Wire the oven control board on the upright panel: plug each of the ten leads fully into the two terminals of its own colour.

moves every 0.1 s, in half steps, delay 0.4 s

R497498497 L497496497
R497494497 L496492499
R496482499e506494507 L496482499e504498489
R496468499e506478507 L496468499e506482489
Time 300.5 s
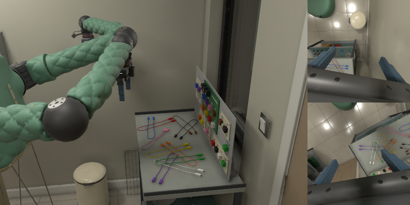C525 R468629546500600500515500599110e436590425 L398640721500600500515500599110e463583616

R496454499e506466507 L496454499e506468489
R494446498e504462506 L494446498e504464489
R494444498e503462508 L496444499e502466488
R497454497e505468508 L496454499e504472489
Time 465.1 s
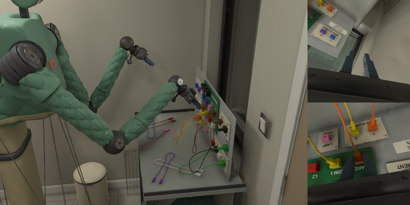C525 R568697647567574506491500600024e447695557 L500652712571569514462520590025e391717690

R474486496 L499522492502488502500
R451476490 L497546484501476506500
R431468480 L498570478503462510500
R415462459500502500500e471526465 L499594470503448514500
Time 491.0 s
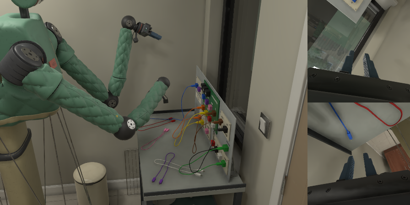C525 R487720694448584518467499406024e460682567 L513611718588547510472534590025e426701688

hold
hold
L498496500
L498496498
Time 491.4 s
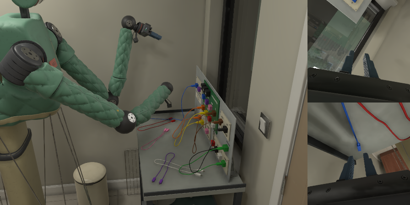C525 R491730696447584515472499404024e460678576 L513611717588547510472534590025e426701688

hold
R498496496 L497496494
R499496492 L497494492
L497494492
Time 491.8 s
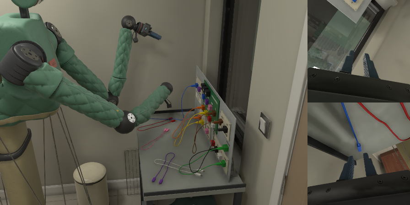C525 R491730696447584515472499404024e459678576 L513610718588547510472534590025e426701688

hold
hold
hold
R496500498
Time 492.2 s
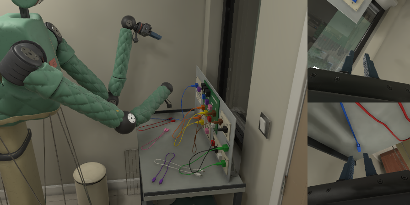C525 R491730696448584515471499404024e459679575 L513610717588547510472534590025e427701688

R492506499502502498500
R486516499502504498500
R484524499500506500500
R484528499500506500500
R488530501500504500500
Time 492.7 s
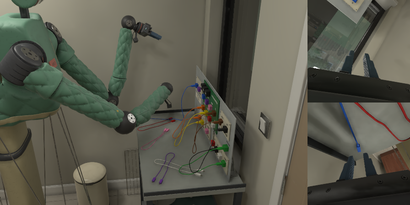C525 R491730696448584515471499404024e459679575 L513610717588547510472534590025e427701688

R494524499
R498512498
hold
hold
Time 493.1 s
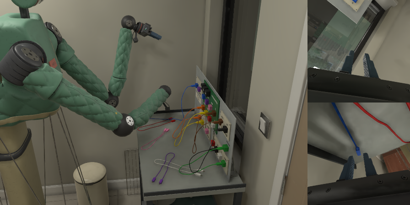C525 R488735696448584517468500405024e457682574 L513610717588547510472534590025e427701688

hold
R498496498500502500476
hold
hold
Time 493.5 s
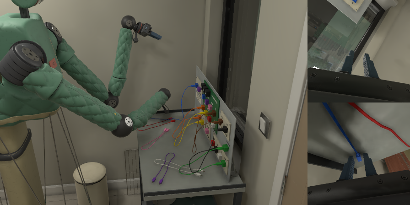C525 R488740696449584518467500406024e456683575 L513610717588547510472534590025e427701688

hold
hold
hold
hold
hold
